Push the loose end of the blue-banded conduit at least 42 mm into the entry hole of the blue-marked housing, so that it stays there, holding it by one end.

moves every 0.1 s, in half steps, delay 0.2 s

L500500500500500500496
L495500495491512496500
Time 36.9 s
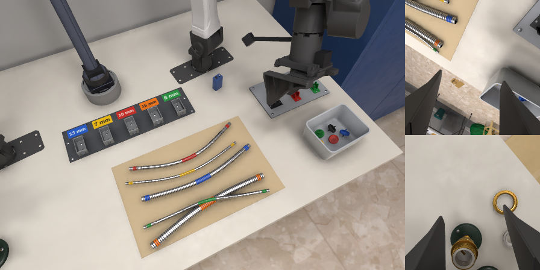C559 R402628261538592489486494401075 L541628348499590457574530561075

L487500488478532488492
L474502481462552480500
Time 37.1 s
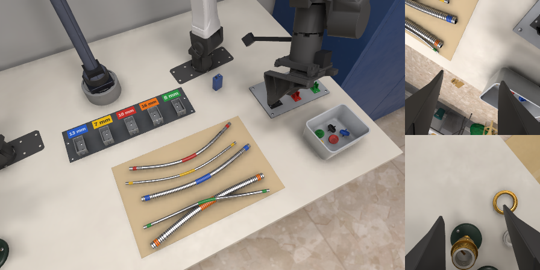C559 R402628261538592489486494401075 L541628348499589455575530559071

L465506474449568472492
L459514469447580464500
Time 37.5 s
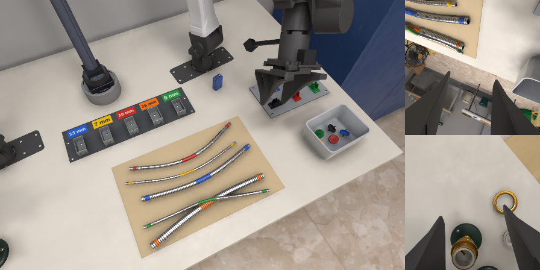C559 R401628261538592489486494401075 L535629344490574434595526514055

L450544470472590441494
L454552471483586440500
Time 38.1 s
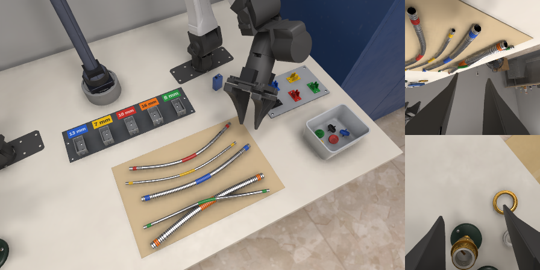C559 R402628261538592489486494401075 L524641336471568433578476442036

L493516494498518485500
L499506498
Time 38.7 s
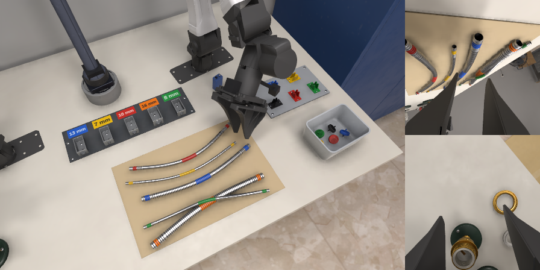C559 R402628261538592489486494401075 L521646335468571438560464428033

L486522474506500500500
L480528466506500500496
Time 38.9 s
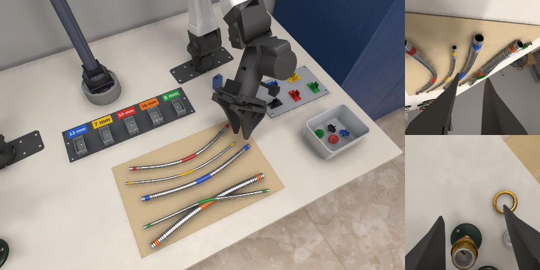C559 R402628261538592489486494401075 L520647333468572438560465428033

L479528463506500502500
L480528466506498502500
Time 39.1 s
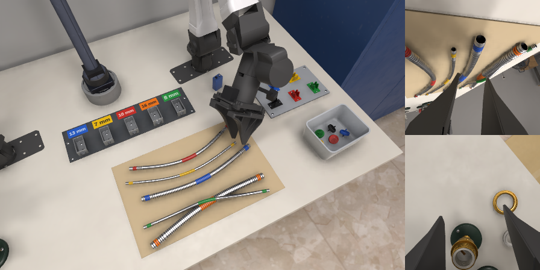C559 R402628261538592489486494401075 L518649331468573440560466427029

L485526471
L490524475
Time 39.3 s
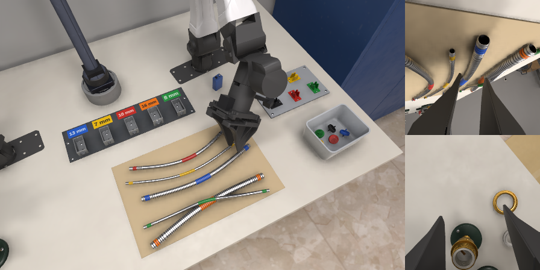C559 R402628261538592489486494401075 L516652328467574441560468426029

L493520480502500501500
L496518484502500501471
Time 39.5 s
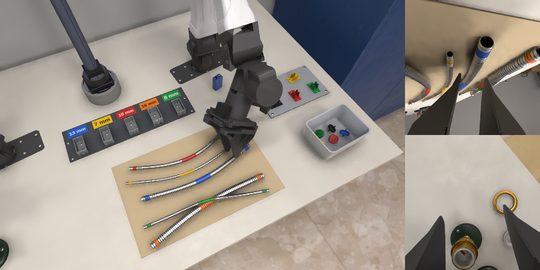C559 R402628261538592489486494401075 L515655325467575442560469426029

L499514489
L500510494
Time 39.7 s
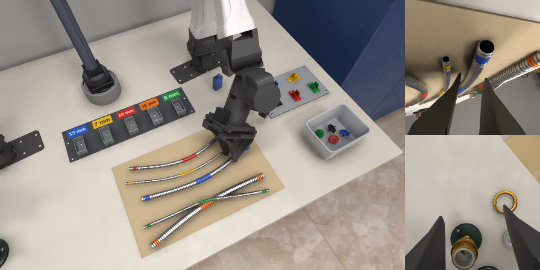C559 R402628261538592489486494401075 L514656323467575443560470426014

L500510494
hold
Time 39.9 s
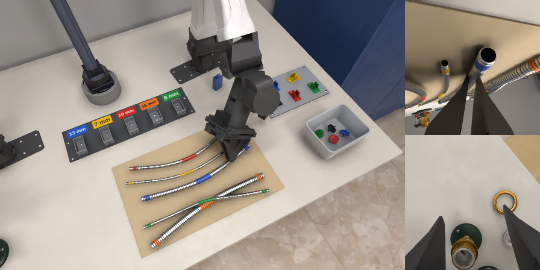C559 R402628261538592489486494401075 L514657323467575443561471426010

hold
hold
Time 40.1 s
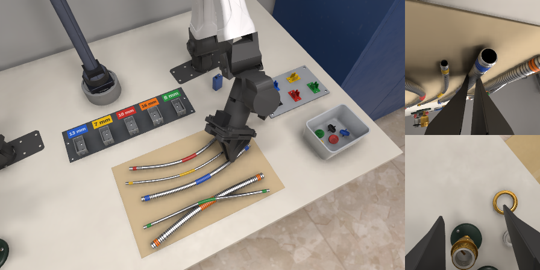C559 R402628261538592489486494401075 L514657323467575443561471426010

hold
hold
hold
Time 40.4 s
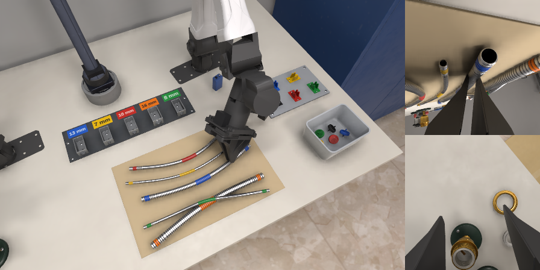C559 R402628261538592489486494401075 L514657323467575442561471426010

hold
L501502498501500498500
L495478497501494502500
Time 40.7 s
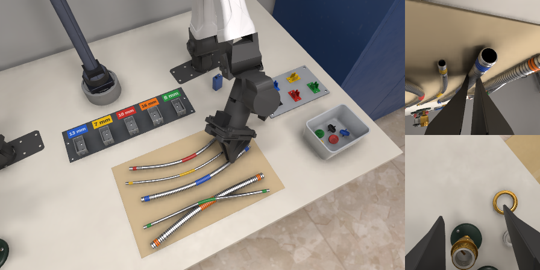C559 R402628261538592489486494401075 L514657322467575442561470426010

L490446491504486509500
L485410488504478516500
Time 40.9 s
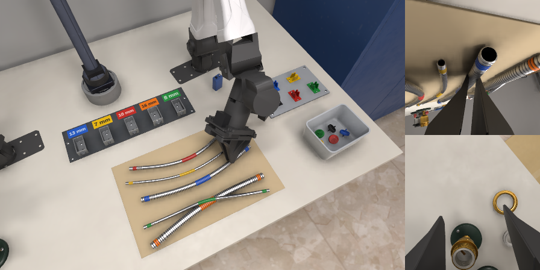C559 R402628261538592489486494401075 L514657322467575442561470427010

L482388483503470519500
L478376482504464524500
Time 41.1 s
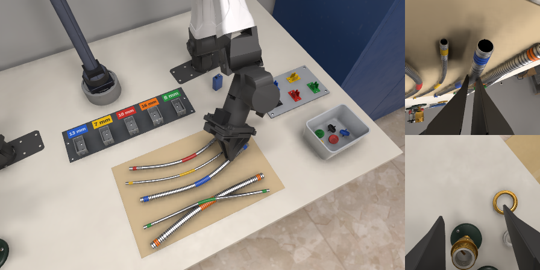C559 R402628261538592489486494401075 L512648321468574441568475431010

L470370480507458529500
L457374474510450534500
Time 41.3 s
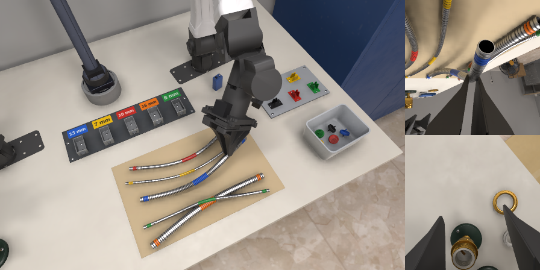C559 R402628261538592489486494401075 L510637319469573439577481439010

L443380466510442540500
L433384462512436542500
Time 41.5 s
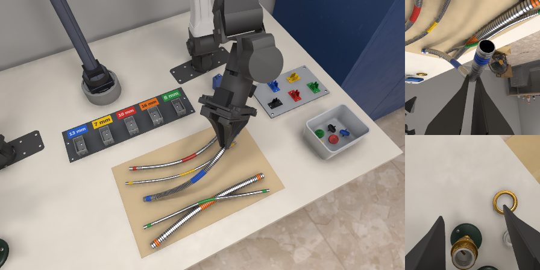C559 R402628261538592489486494401075 L507625317471572436587492451010

L428390459512434542500
L422406457510432542500
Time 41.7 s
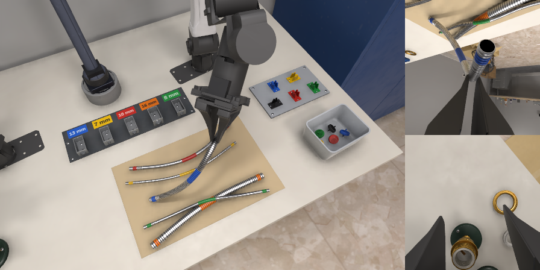C559 R402628261538592489486494401075 L501614314475570433595506470010

L416428458508432539500
L403462458503430536500
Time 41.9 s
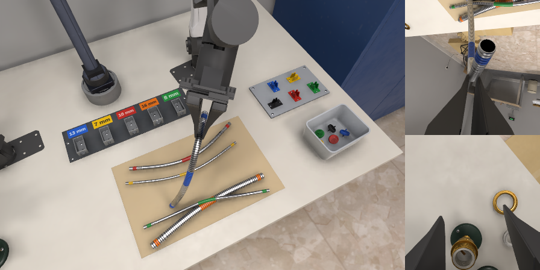C559 R402628261538592489486494401075 L494605310480570431598520493010

L393494460500430533500
L383518465498434531500
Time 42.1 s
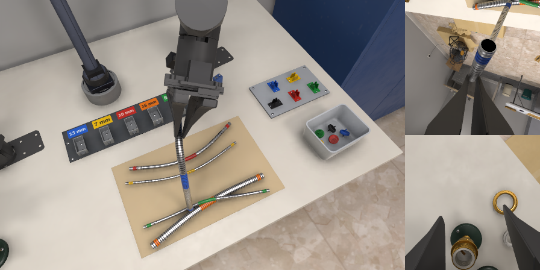C559 R402628261538592489486494401075 L485600306488569429594532515010

L377534472499442527500
L381554490499458520500
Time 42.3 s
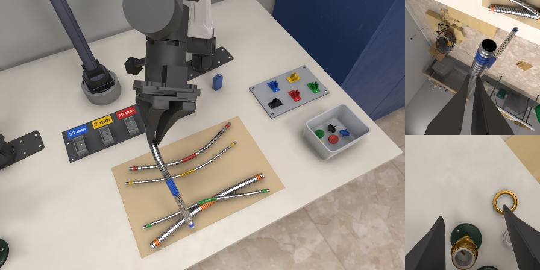C559 R402628261538592489486494401075 L474602303497569427584541535010

L388570508498476514500
L392580517497488512500
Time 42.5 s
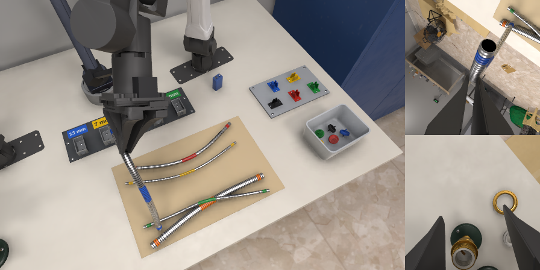C559 R402628261538592489486494401075 L463606301503569427575546548010

L394586520497494510500
L399594521497496510500
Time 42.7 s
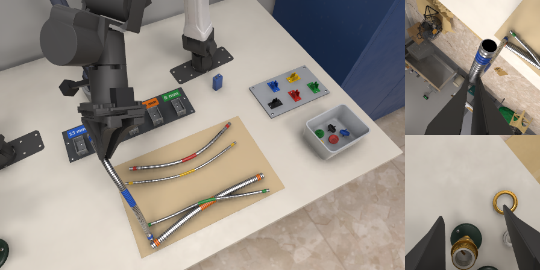C559 R401628261538592489486494401075 L452614303504568427571550550010

L412602521500500508500
L432610522500504506500
